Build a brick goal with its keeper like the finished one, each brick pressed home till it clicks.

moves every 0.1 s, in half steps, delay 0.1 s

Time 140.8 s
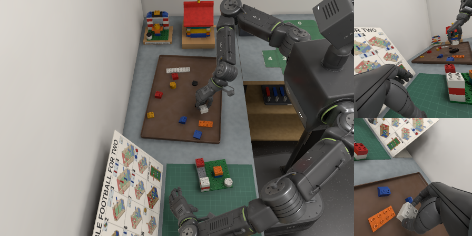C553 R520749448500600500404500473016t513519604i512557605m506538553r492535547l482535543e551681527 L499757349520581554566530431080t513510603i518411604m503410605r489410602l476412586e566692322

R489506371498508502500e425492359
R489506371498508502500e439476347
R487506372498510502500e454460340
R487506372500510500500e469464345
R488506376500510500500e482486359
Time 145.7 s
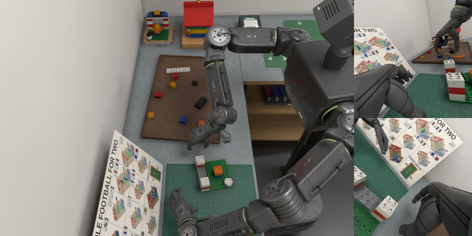C553 R510750406499600501401499484034t512508604i512571605m505538558r492534552l482534547e533674482 L499757349520581555566530431080t513510603i518411604m503410605r489410602l476412586e566692322

R480490629500498500500i501500500m500499503
R480492629500498498500r500500502l500500501e534490624
R480494629l501500501e543488618
R481496631502498500500m500500501r500500502l501500501
R482498628502498500500e559512614
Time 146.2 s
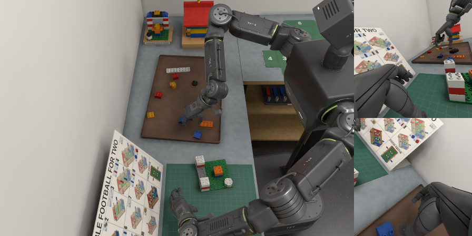C553 R505748435499600500402499482033t513508604i513571605m505537562r492533554l482533549e541671510 L499757349520581555566530431080t513510603i518411604m503410605r489410602l476412586e566692322

R480500629500498500500e566526611
R480504629500498500500e573536605
R481508631500498500500e580538596
R480510629500498500500
R480514627500498500500
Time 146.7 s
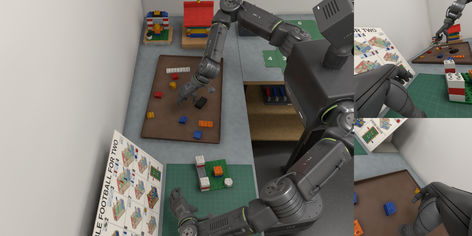C553 R501749464499600500402499480033t513508604i513571605m505537563r492533555l482533550e558678534 L499757349520581555566530431080t513510603i518411604m503410605r489410602l476412586e566692322

R480516627500498500500e574528558
R482518627500498500500
R482520628500498500500
R480522627
R480522627502498500500
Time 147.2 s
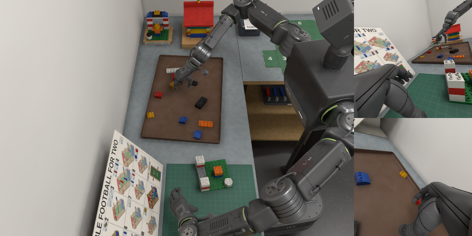C553 R496753492500600500402500479033t513508604i513571605m505537563r492533555l482533550e574683545 L499757350520581555566530431080t513510603i518411604m503410605r489410602l476412586e566692322

R482522625
R482520618500498500500
R484520608500498502500
R488514586
R491510563
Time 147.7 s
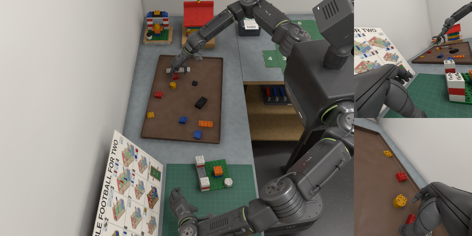C553 R491758518500600499403500477033t513508604i513571605m505537563r492533555l482533550e580685547 L499757350520581555566530431080t513510603i518411604m503410605r489410602l476412586e566692322

R497504535
R499500515
hold
hold
hold
R489516494t500505500i500494500
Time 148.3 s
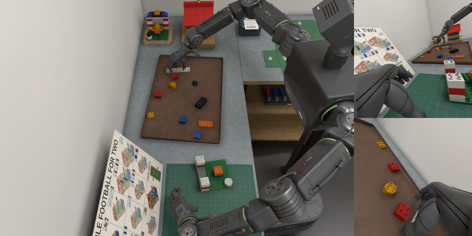C553 R490759525500600500403499477033t513508604i513571605m505537563r492533555l482533550e580686547 L499757350520581555566530431080t513510603i518411604m503410605r489410602l476412586e566692322

R478534492
R480546492t500505500
R487544495t500504500i500495500
R496528499t500504500i500495500
Rt500504500
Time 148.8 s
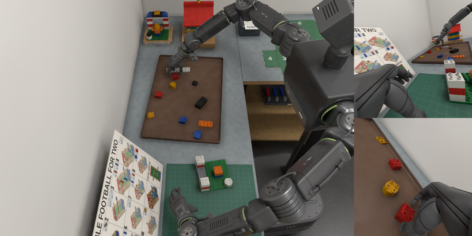C553 R487767524500600500403500477023t513514605i513563605m505537563r492533555l482533550e573687544 L499757350520581555566530431080t513510603i518411604m503410605r489410602l476412586e566692322

Rt500504500i500496500
R503494497t499504500i499496500
R503470497t499504500i499496500
R503442493t500504499i500496499
R507422476t502516496i503484496m500500498r499501498l500500499
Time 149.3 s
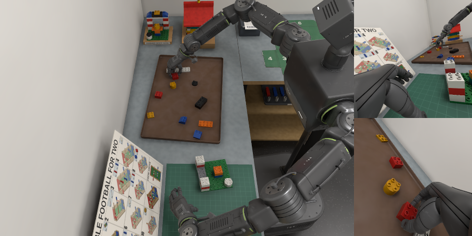C553 R487767524500600500403500477018t512518605i512560605m505537562r492533555l482533550e573687544 L499757350520581555566530431080t513510603i518411604m503410605r489410602l476412586e566692322

R512420448500502500500t503527491i504474490m500500497r500500497l500500498
R519438416t503530489i504471488
R522458391t503531488i506470487m500500497r500500498l501500498
R525472376500502498500r500500498l501500498e472484485
R526476372m500500497r500500498
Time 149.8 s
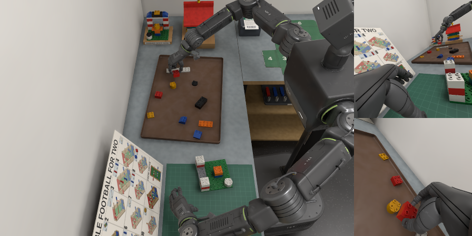C553 R490752508499600500402499478014t513520604i513558605m505537559r492534552l483533547e576684546 L499757350520581555566530431080t513510603i518411604m503410605r489410602l476412586e566692322

R526478372500502500500r500500498l500500498
R526478372
R526478372500502500500m500500498r500500498l500500498
R526480372e433484453
R527482369498502500500e427482444
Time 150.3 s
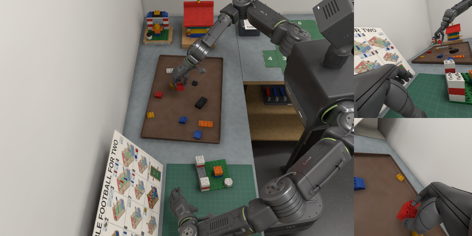C553 R495747480500600501402500480014t513520604i512558605m505537556r492533549l482533545e564681539 L499757350520581555566530431080t513510603i518411604m503410605r489410602l476412586e566692322

R527482369498502500500m500500498r499501499l500501499e425484436
R528484371e425488428
R526490372500502500500e423492416
R526492372500502500500m500501499r500501499l500501499e425492408
R525492370e430492400
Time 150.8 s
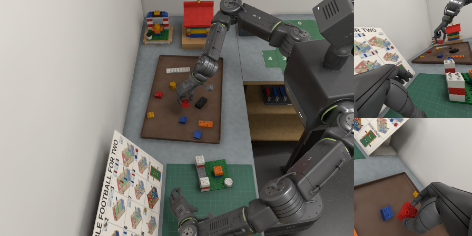C553 R500744454500600500402500481014t513520604i512558605m505537553r491534548l482534544e551679526 L499757349520581555566530431080t513510603i518411604m503410605r489410602l476412586e566692322

R526496372498502500500e436496391
R528498371e442496383
R528500371498502500500e450484372
R528502371e460472361
R526506372500502500500e472472357
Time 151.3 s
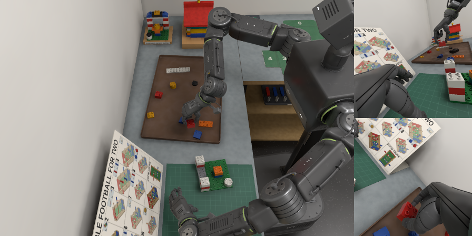C553 R506744422500600500401500483015t513520604i512558605m505538553r492535547l482535543e535675495 L499757349520581555566530431080t513510603i518411604m503410605r489410602l476412586e566692322

R526506372e484476356
R526508374500502500500e495484360
R526506374498502500500e504500364
R526506374
R527508376e513552387
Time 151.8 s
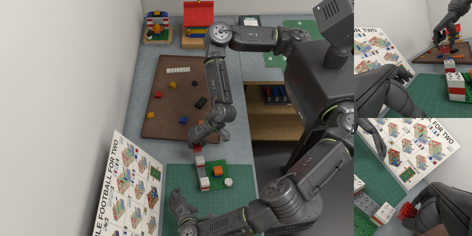C553 R512746393500600501401500485015t513520604i512558605m505538553r492535547l482535543e534672464 L499757349520581555566530431080t513510603i518411604m503410605r489410602l476412586e566692322

R526510380498500500500e516578401
R524512393498502500500e521594414 Le499504504
R518518421e521588434
R512522450e518572459
R506518478e510542481
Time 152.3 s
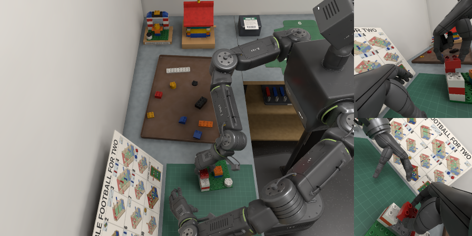C553 R516748370501600500401501486015t513520604i512558605m505538553r492535547l482535543e537686448 L499757349520581555566530431080t513510603i518411604m503410605r489410602l476412586e566692322

Re505522493
hold
hold
hold
hold
R501498504
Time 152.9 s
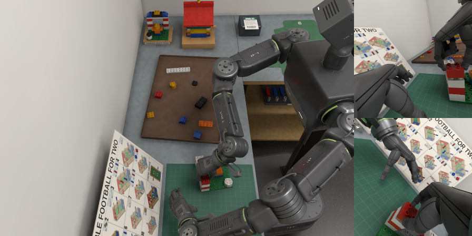C553 R517751367500600500401500486015t513520604i512558605m505538553r492535547l482535543e539692446 L499757349520581555566530431080t513510603i518411604m503410605r489410602l476412586e566692322

R499498506
hold
R501498506
hold
hold
hold
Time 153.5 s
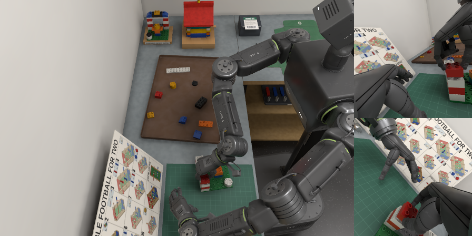C553 R517751368500600500401500486015t513520604i512558605m505538553r492535547l482535543e538691447 L499757349520581555566530431080t513510603i518411604m503410605r489410602l476412586e566692322

R502500502
R504502501500498502500t502530488r500501499
R504504501
R502506502
R500504502498500500500
R500504502
hold
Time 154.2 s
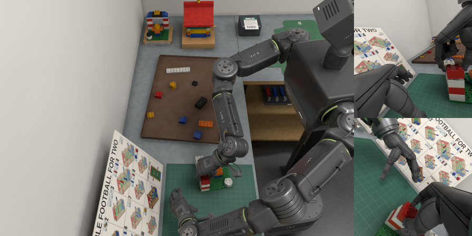C553 R517752367499600500401499485015t512520604i512558605m505538553r492536547l482535543e538692446 L499757349520581555566530431080t513510603i518411604m503410605r489410602l476412586e566692322

hold
hold
R503508503
R503516503e502522502
R501520504e504530499
R500522502e504530501
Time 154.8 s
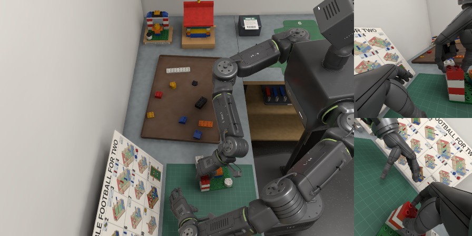C553 R517753367499600499401499485015t512520604i512558605m505538553r492536547l482535543e539694447 L500757349520581555566530431080t513510603i518411604m503410605r489410602l476412586e566692322

R501518504e503522497
hold
hold
hold
R501508504t502516496i503484496
R501500504t500501500i500500501
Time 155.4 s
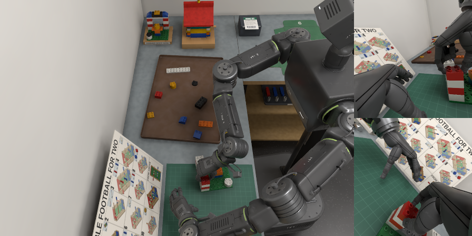C553 R517753367499600499401499485015t512520604i512558605m505538553r492536547l482535543e539696447 L500757349520581555566530431080t513510603i518411604m503410605r489410602l476412586e566692323

R500498502t500499500i500501500
R500496502t500499500i500501500e500492498
R502490502t500499499i500502499e500488498
R501480506t500499500i500503500e497478503
R495466524500502500500t500491500i500509500m500499504r500500502l500500502e490466519
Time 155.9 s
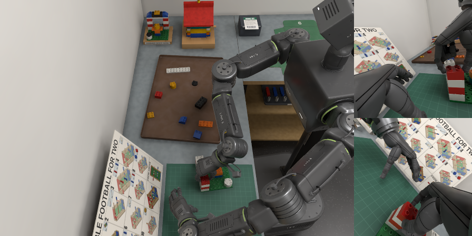C553 R517752367499600499401499485019t512517604i512561605m505538553r492536547l482535543e538694447 L499757349520581555566530431080t513510603i518411604m503410605r489410602l476412586e566692322

R486456548500504500500t500490500i500510500m500500505r500499503l500499503e482450539
R474462579500508500500t500492500i500507500m500500505r500498506l500498505e475440565
R465476604500510500500m500500505l500499503e477430576
R458488617502512500500m500499504l500500503e483420585
R456492622502512498500m500499504r500500502l500500502e490426586
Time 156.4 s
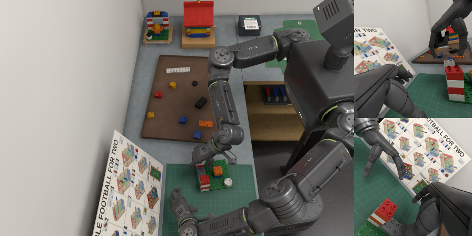C553 R511745382499600499401499489033t512508604i512570605m505537559r492534552l482533547e534680461 L499757349520581555566530431080t513510603i518411604m503410605r489410602l476412586e566692322

R457494624502512498500r500500502e493450593
R457494624502512498500m500500501e499458592
R457496624502512500500r500500502l501500501e505460589
R456498622500512500500e509470590
R458500621500512500500e511484590
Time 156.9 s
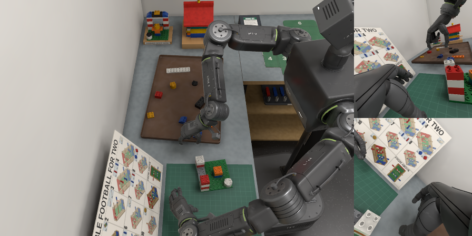C553 R501744409499600499400499498033t512507604i512570605m505536562r492534555l482533549e534669481 L499757349520581555566530431080t513510603i518411604m503410605r489410602l476412586e566692322

R458504621502510500500e514504595
R456508622502512500500
R456512622502512500500
R456516622500512500500
R458520619500510500500e526512576
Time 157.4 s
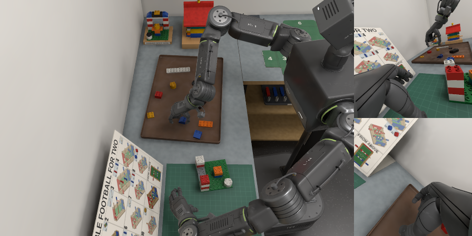C553 R491746435500600500400500507033t512507604i512570605m505536562r492534556l482533550e538671502 L499757349520581555566530431080t513510603i518411604m503410605r489410602l476412586e566692322

R458522619500510500500e526512566
R459524617500512500500e527516562
R459526617502512500500e527536560
R459528617502512502500
R458528619502512502500
